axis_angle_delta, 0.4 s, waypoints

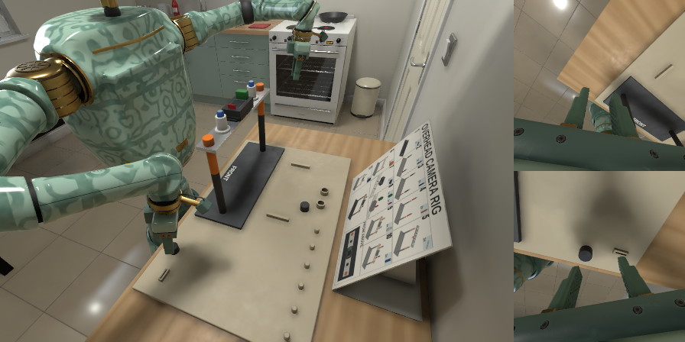R 307 -296 104, -16 -9 -98, 53 -85 0, 54. L 414 400 270, -12 -5 -99, 45 -89 0, 31. Base. Camera 677 -558 632, -33 69 -64, 92 38 -5

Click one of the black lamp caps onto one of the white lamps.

right position: -2.8 1.7 -4.2; rotation: -0.27 0.54 -0.80 1.9
left position: 1.0 5.1 -1.5; rotation: 0.14 -0.26 -0.96 8.1
base: 0.0 0.0 0.0
